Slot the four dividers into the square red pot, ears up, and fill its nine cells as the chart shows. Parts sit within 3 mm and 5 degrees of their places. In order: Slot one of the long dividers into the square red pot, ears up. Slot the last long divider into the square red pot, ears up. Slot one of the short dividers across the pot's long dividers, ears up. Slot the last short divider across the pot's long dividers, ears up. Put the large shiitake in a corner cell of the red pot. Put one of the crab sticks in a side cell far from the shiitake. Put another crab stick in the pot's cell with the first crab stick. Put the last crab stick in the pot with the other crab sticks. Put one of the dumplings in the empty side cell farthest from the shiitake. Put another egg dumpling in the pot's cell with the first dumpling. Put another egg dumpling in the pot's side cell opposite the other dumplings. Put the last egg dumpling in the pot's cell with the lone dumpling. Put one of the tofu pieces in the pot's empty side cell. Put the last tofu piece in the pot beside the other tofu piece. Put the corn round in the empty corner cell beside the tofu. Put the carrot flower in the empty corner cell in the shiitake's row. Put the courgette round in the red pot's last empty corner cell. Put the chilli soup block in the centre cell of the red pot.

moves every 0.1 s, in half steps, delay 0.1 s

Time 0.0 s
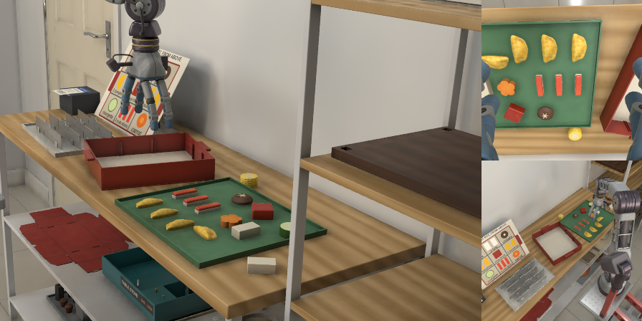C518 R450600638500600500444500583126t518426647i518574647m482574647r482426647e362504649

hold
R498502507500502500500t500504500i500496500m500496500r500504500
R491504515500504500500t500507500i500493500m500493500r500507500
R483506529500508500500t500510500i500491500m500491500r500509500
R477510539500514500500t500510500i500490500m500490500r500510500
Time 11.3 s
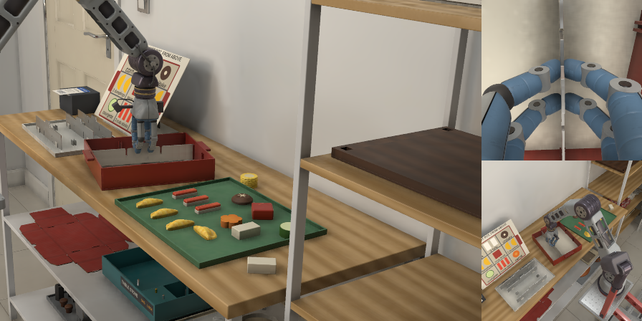C518 R437648728497600502464497593000t518495646i518507646m482506645r482494645e382520689

R500500500
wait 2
R500502500t500516492i500476487m500477487r500521488
Rt500499500i500499500m500499500r500501500
Ri500501500m500501500r500499500
hold
Rt500500499i500500499m500500499
Rr500500499
Rt500495500i500504500m500504500r500496500
Rt500491500i500507500m500508500r500492500
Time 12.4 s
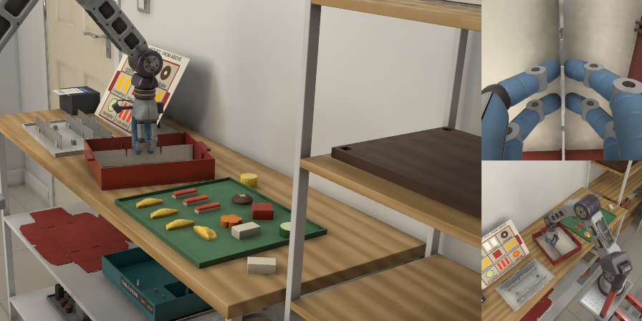C518 R437648728497600502464497593002t518492646i518510646m482509646r482492645e382520689

Ri500507500m500508501r500492501
Rt500497500i500503500m500504501r500496501
R500486500m500500501
R500462500m500499500
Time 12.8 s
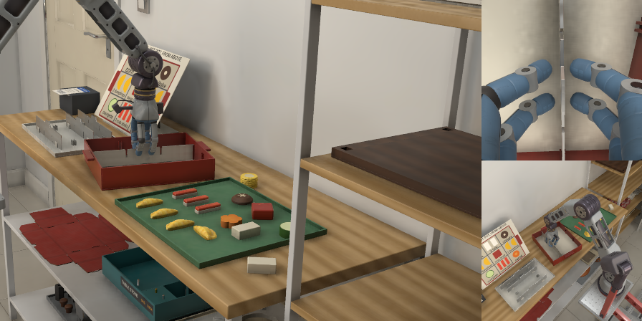C518 R437648728497600502464497593016t518484646i518516646m482516647r482484646e381520689

R494440508500504500500
R485436522500512500500
R469450547500526500500
R451478573498542501500
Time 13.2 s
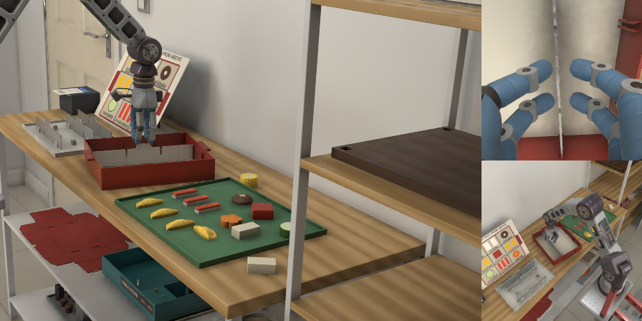C518 R435637731498600502469497595015t518485646i518516646m482515646r482484646e375515687

R437498591498552501500
R432506596498554501500
R432504596500556500500
R432506596500556500500
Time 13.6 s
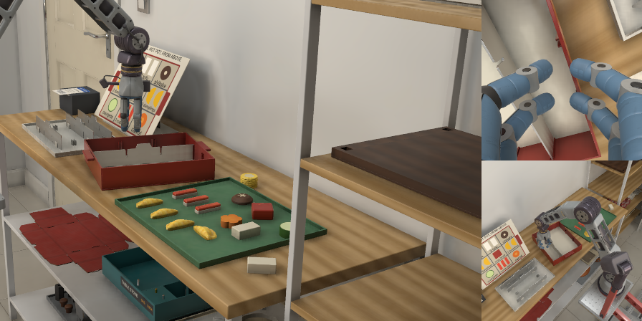C518 R424636746498600501499499600015t518485646i518515646m482515646r482484646e371516694

R432504598500556500500
R432504598500556500500
R432504596500556500500
R434504596500556500500
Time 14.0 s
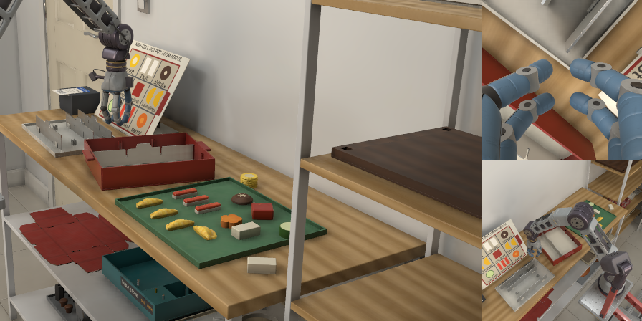C518 R409637769499600501541499591015t518485646i518515646m482515646r482485646e364520706

R434506596500556500500
R434504598500556500500
R437504591500552500500
R446504578500544500500
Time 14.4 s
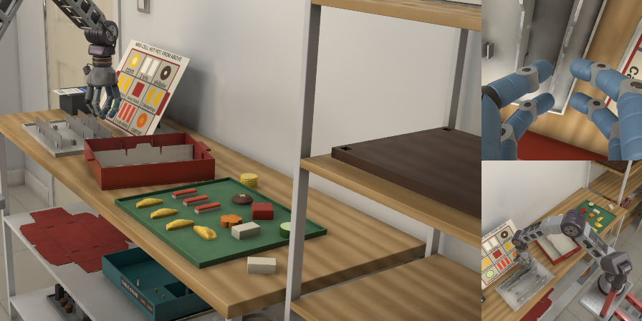C518 R397638786500600501569500572015t518485646i518515646m482515646r482485646e360524715

R459504558500532500500
R477502537500520500500
R488500518500510500500
hold
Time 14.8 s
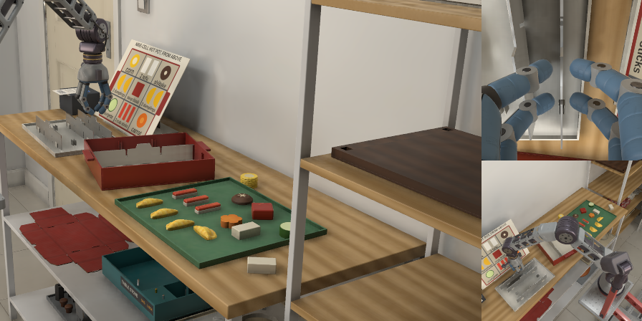C518 R388638798500600500585500552015t518485646i518515646m482515646r482485646e356529723

hold
hold
R500520500502500501500
R500538500
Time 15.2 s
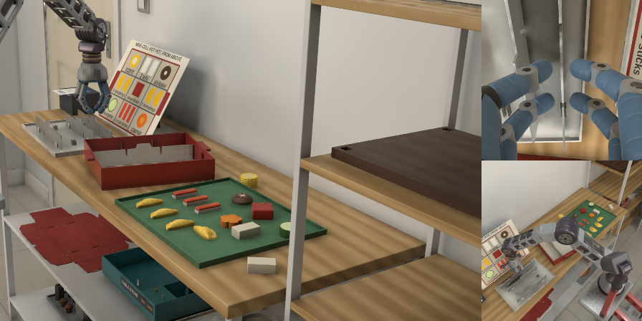C518 R388639799500600500586500552015t518485646i518515646m482515646r482485646e357529723

R502548499
R502542499
R500528500
hold
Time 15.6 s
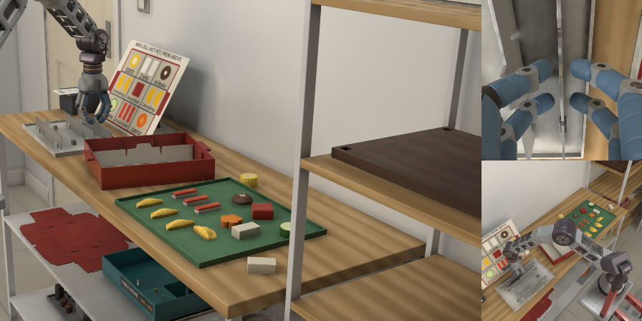C518 R388647799500600501586500552015t518485646i518515646m482515646r482485646e358532725

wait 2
Rt500503500i500497500m500497500r500503500
Rt500504500i500496500m500495500r500505500
Rt500504500i500496500
Rt500504500i500496500m500495500r500505500
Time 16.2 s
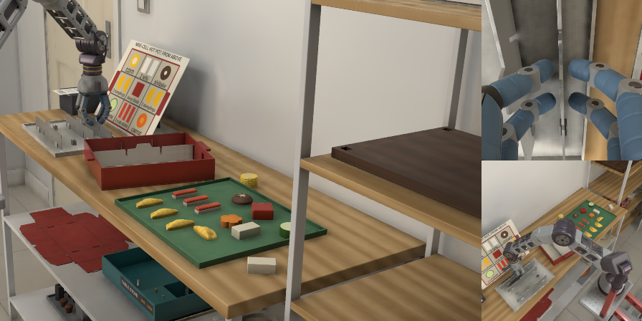C518 R388648799500600501586500552010t518487646i518513646m482513647r482487647e358533726

Rt500504500i500496500m500495500r500505500
Rt500504500i500496500m500495500r500505500
Rt500504500i500495500m500495500r500505500
Rt500499500i500495500m500500499r500500499
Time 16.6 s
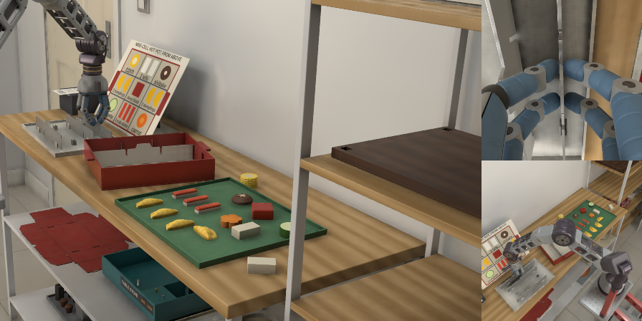C518 R388648799500600501586500552002t518492646i518509647m482509647r482492647e358532726

Rt500510495i500484492m500483491r500517491
Rt500522487i500470480m500468479r500532479
Rt500530480i500461469m500459469r500542468
hold
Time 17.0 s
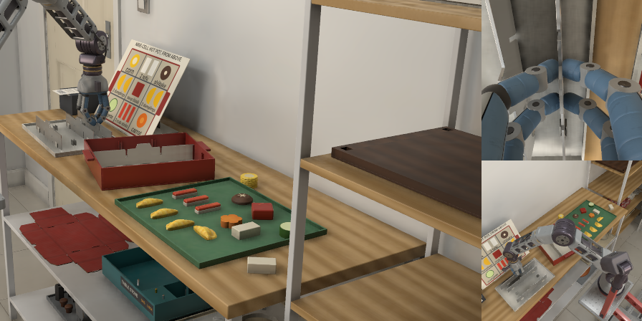C518 R388648799500600501586500552000t518493646i518506646m482506646r482493646e358533726

hold
hold
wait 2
R500488500
R500468500
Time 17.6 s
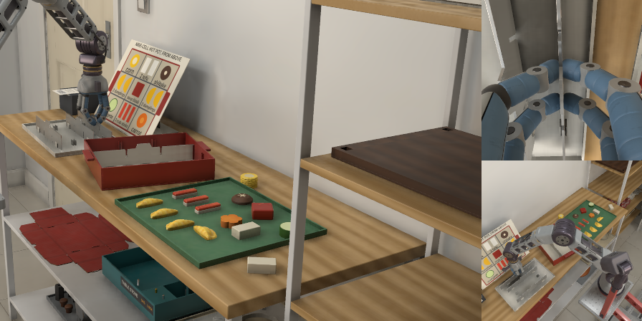C518 R388647799500600501586500552000t518494645i518506646m482506646r482494646e358532725

R502440499
R501416498
R511416481500494500500
R528440456500480500500
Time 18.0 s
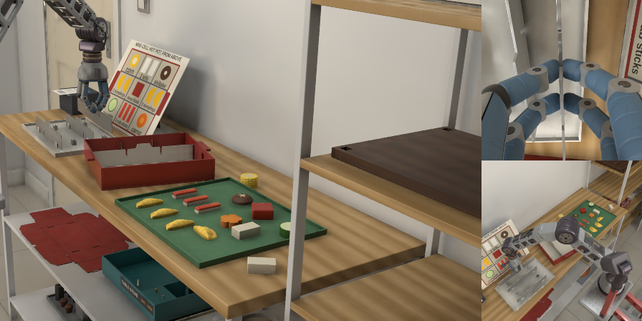C518 R388635798500600501585500552000t518494645i518506646m482506646r482494646e356528722

R546472430501468502500
R552490414501462502500
R556498407499460502500
R558498404498458501500
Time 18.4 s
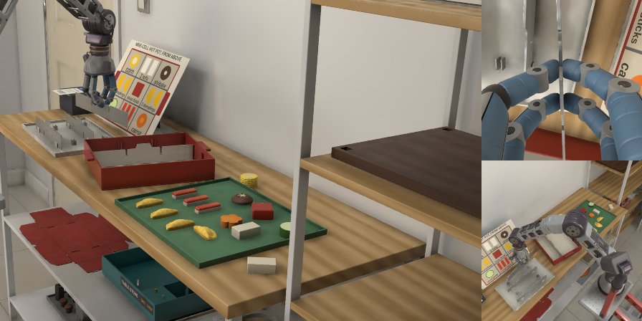C518 R398630782498600501569500572000t518494645i518506646m482506646r482494646e359520709

R558500406500458500500
R556500407500458500500
R558500406501460502500
R558498404501460502500
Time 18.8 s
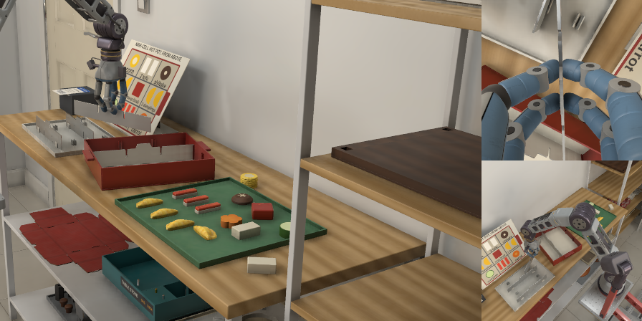C518 R409630765498600501549500587000t518494645i518506646m482506646r482494646e362516702

R558498404500458500500
R556500407498458501500
R558500406498458501500
R558500406500458500500
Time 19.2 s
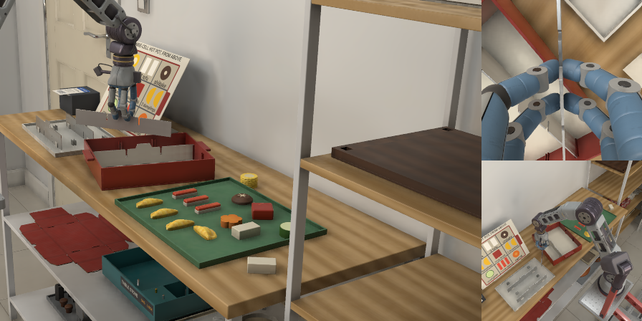C518 R422630743496600500518500598000t518494645i518506646m482506646r482494646e367513690

R558498406500458500500
R556500407500460500500
R556500407500460500500
R556500407500458500500
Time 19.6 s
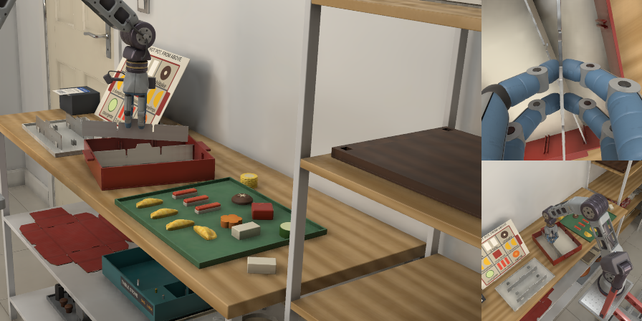C518 R434630724496600501490499599000t518494645i518506646m482506646r482494646e372512682

R553500416498462501500
R544500431498470501500
R531498451500478500500
R519498468500486500500
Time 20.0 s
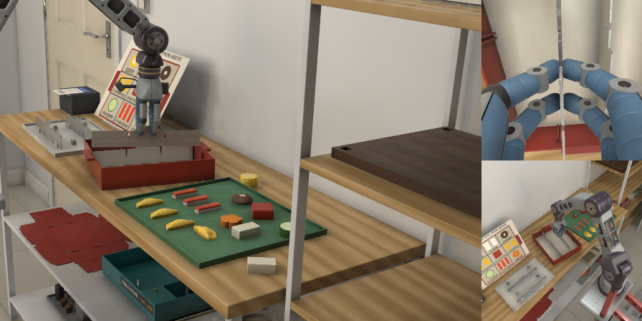C518 R443630710496600500468499595000t518494645i518506646m482506646r482494646e376513676

R510498483500492500500
Rm500461471
hold
hold
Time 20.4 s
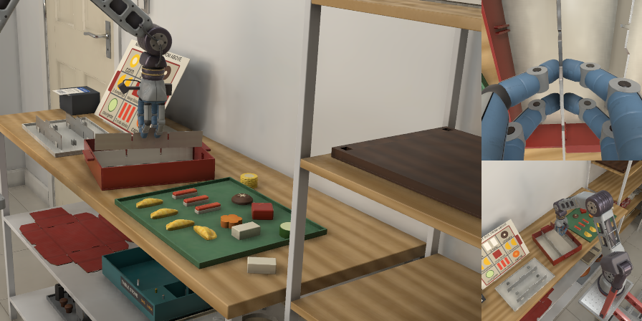C518 R444630708495600500465499594000t518494645i518506646m482506646r482494646e377513676

hold
R501508502498500501500
R503516503
R505520503
R504518501499502498500
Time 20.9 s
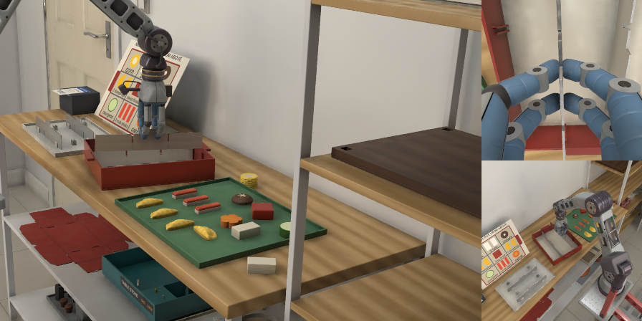C518 R444632708495600499465500594000t518494645i518506646m482506646r482494646e378514677

R502518501
R501518502
R498518501501500498500
R498518499
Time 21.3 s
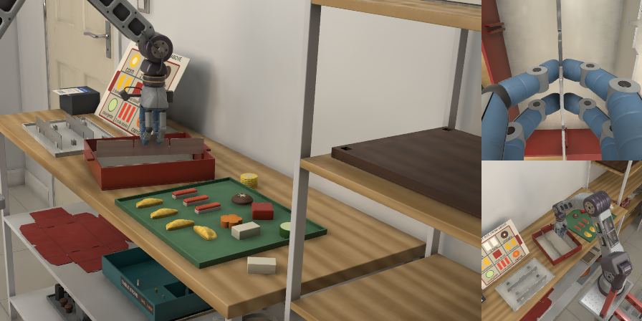C518 R445636708496600498465500594000t518494645i518506646m482506646r482494646e380515678

R498512499501500498500
hold
hold
hold
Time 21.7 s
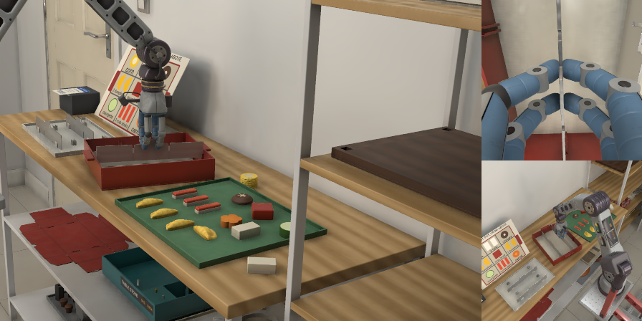C518 R444638708498600499465500594000t518494645i518506646m482506646r482494646e380515678

R500510500499500498500
R498522501501500498500
R498532501i500461469
R499534498
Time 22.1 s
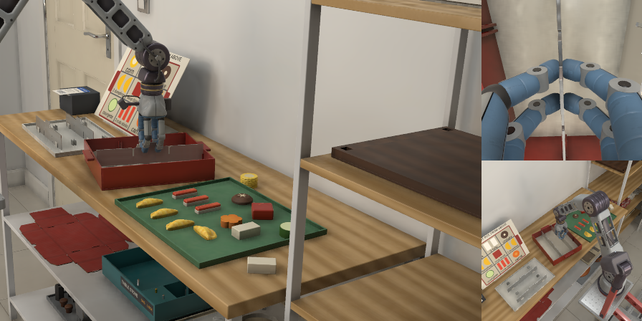C518 R444642708499600500465500594000t518494645i518506646m482506646r482494646e381516678

R500534500
R500528500
R500516500
hold
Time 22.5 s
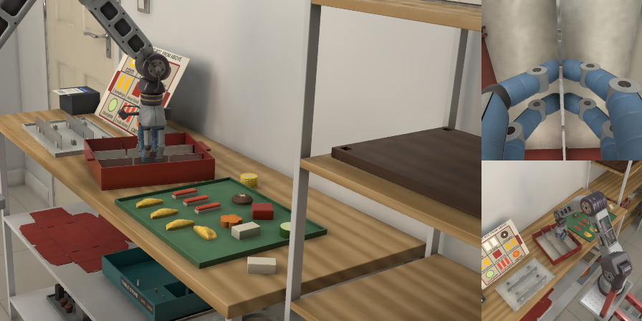C518 R444648708499600500465500594000t518494645i518506646m482506646r482494646e384519680

hold
R498502501t500522487i500469478m500469480r500532479
Rt500508497i500488495m500488495r500512495
Rt500499500i500500501m500500501r500501500
Ri500501500m500501500r500499500
Rt500500499
Rt500500499i500500499m500500499r500500499
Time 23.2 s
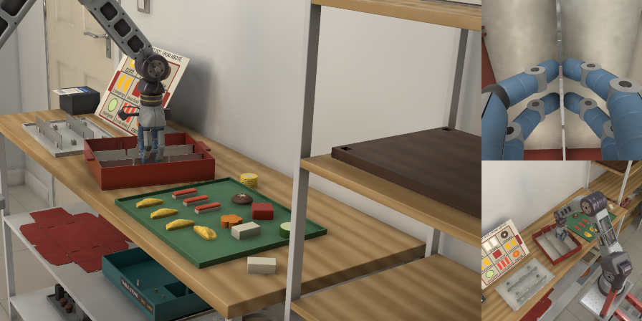C518 R444648708499600500465500594000t518491646i518508647m482508647r482492647e384518680

Rt500498499i500502499m500502499r500498499
Rt500493501i500507500m500507500r500493500
Rt500492501i500508500m500508500r500492500
Rt500496501i500505501m500505501r500495501
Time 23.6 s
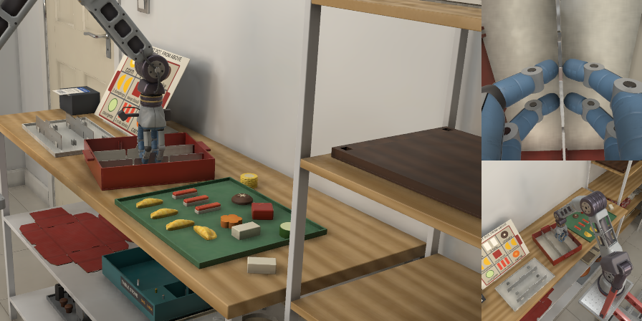C518 R444648708499600500465500594006t518489645i518510646m482511646r482489646e384519680

R500496500
R502476499
R499452502
R489442515499506498500
